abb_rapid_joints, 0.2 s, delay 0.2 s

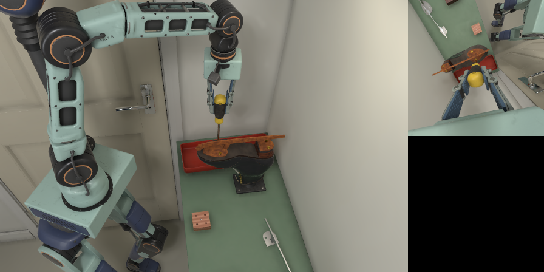R joints -48 8 -5 94 1 78 115, 341 301 1195, 0 0 -100, -95 -32 1, 32. Torso joints 387. Base. Camera 542 -382 1891, -22 61 -76, 94 34 0
MoveAbsJ [-48.1,8.2,-4.6,93.7,0.7,78.4,114.6], vmax, fine, tool0;
g_MoveTo 31.6;
Set_torso [387.4];
Set_base [0.0,0.0,0.0];

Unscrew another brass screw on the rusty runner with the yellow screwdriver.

MoveAbsJ [-47.0,8.1,-3.3,94.6,0.3,77.3,101.6], vmax, fine, tool0;
g_MoveTo 0.0;
Set_base [0.0,-0.2,0.0];
